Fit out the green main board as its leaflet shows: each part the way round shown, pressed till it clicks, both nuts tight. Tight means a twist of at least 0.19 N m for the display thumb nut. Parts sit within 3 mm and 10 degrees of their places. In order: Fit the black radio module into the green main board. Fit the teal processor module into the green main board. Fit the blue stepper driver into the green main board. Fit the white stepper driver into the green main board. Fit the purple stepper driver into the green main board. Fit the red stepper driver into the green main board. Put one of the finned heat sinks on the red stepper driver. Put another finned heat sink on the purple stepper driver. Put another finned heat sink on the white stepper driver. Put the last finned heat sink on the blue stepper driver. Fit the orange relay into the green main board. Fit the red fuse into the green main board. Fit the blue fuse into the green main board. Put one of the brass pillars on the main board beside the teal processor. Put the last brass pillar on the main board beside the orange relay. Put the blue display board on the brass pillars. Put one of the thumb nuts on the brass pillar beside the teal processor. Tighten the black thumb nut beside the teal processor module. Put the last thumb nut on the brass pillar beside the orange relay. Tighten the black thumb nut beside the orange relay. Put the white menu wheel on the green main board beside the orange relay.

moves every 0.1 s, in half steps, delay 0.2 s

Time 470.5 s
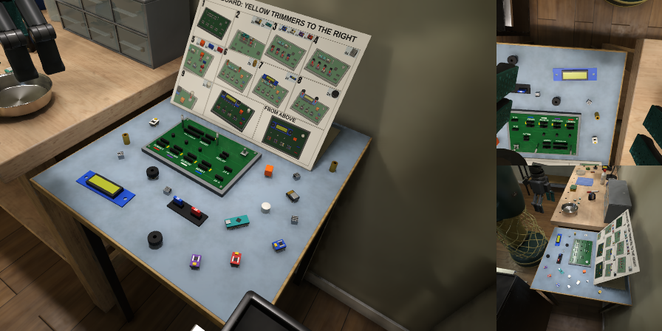C544 R431551347500600500430500571112e383424261

hold
R504502501500498500500
R511506499500496500500
R530520497500488500500
R558536495500476500500
R585556495500466500500
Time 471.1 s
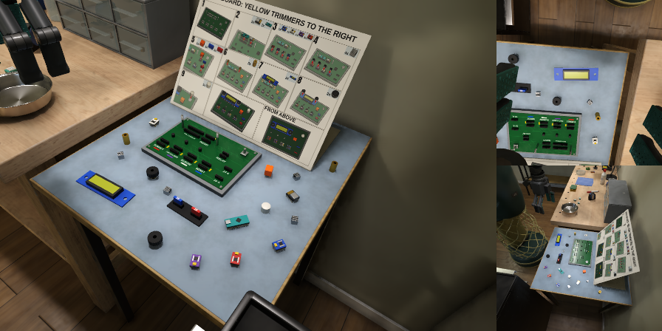C544 R433552347500600500428500569112e384425261

R605570493500458500500
R614574491500454500500
R616574490501452498500
R618574490501452498500
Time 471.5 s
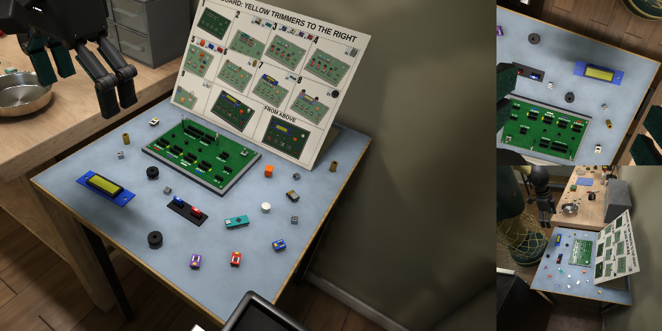C544 R452564346499600500412499547112e403432262

R617574492501454498500
R607570493501458498500
R590560492501462498500
R563540494501472496500
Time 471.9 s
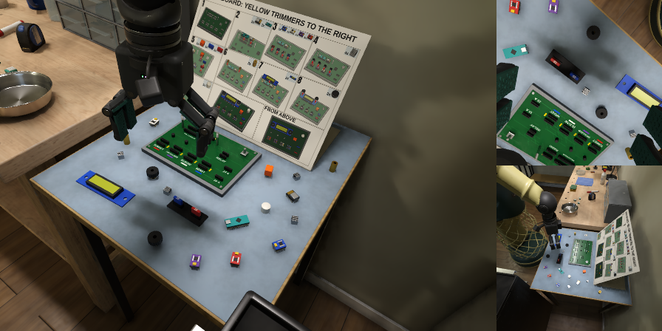C544 R475578344499600500402499518112e427448261

R534520498501486496500e527526494
R513506500501494498500
hold
hold
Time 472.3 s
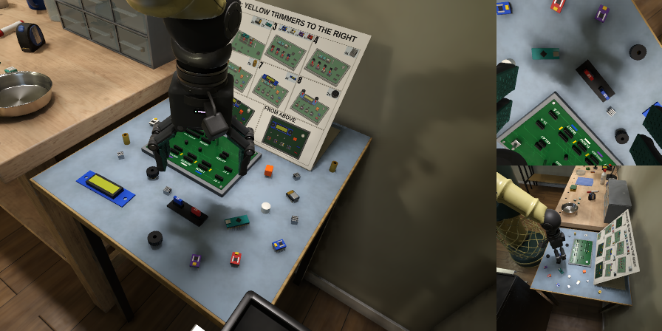C544 R489588342500600500400500497112e439459259

R499498502
hold
hold
hold
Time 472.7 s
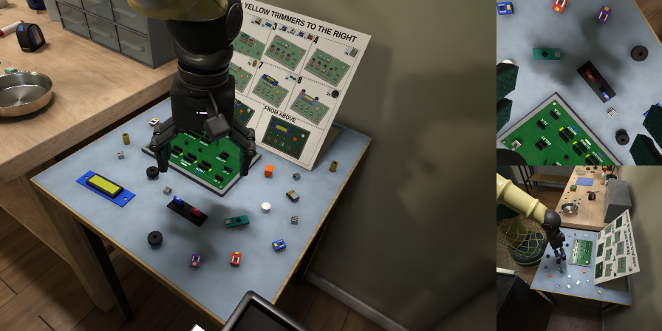C544 R490588342500600500400500497112e440460259

R497498501
hold
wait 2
B501500499
B510500496
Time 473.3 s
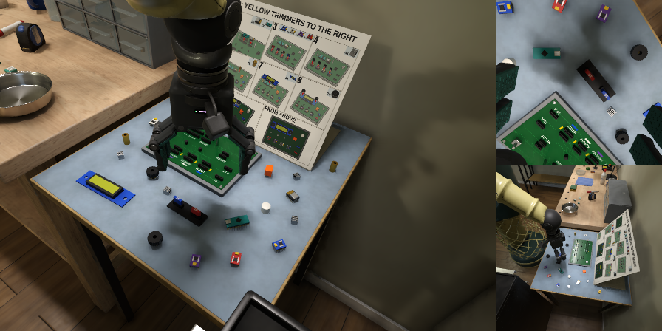C544 R490588342500600500400500497112e440459259

B525500490
B538499484
R505506504 B547499480
B549499480
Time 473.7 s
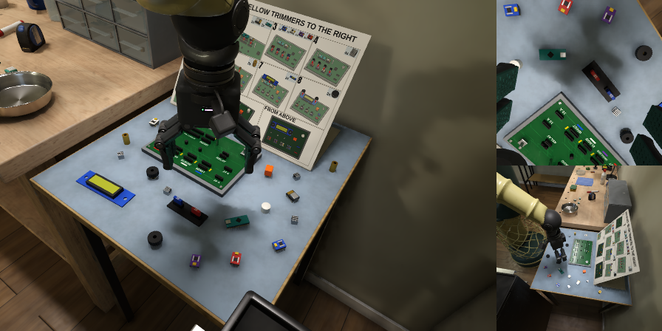C544 R492587342500600500400500498112e443459261

B545499481
B535500486
B520500493
hold
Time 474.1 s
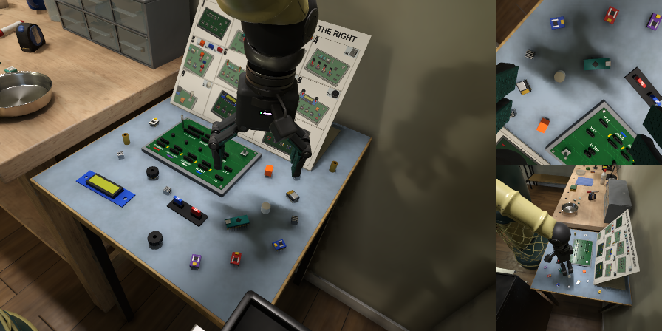C544 R511588344500600500400500503112e457459265

hold
hold
hold
hold
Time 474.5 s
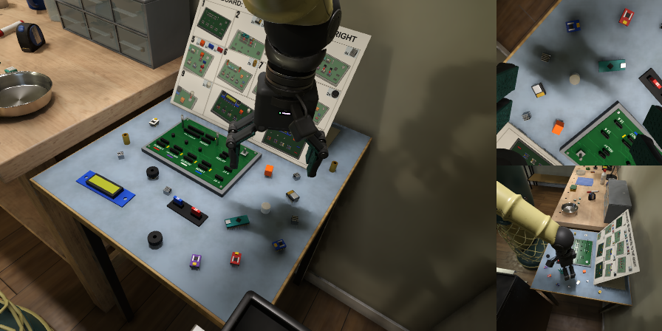C544 R517588345500600500400500505112e461459266

hold
hold
hold
hold
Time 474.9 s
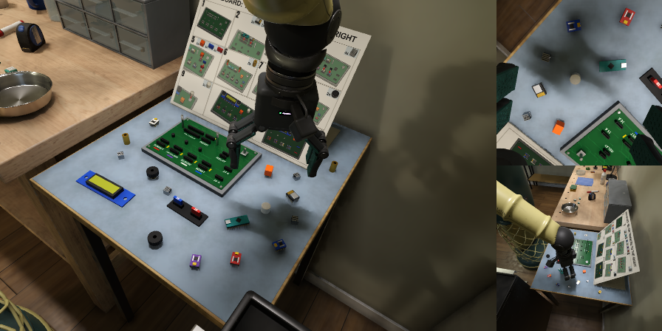C544 R518588345500600500400500505112e461459266

R500500500500498500460
R506504506500490500460
R519514514500478500460
R544542528500450500460
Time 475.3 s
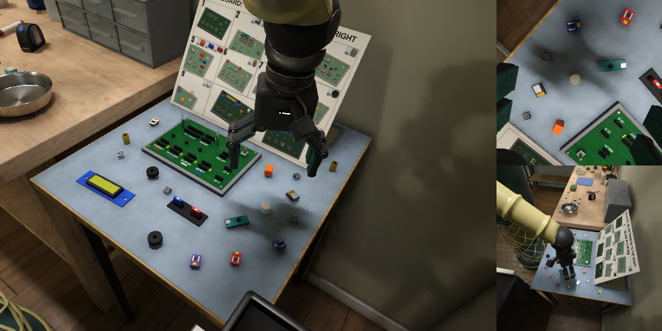C544 R517588345500600500400500505112e461459266

R563572540500426500460
R565590541500424500467
R553588533501436498500
R530562520501462498500
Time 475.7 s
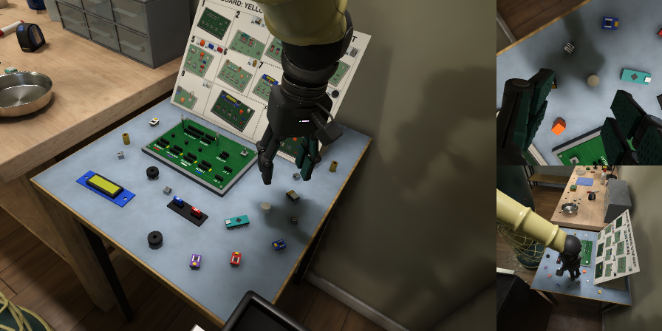C544 R524594349500600500402500478059e470471269

R510534507501484498500
R499512502
hold
hold
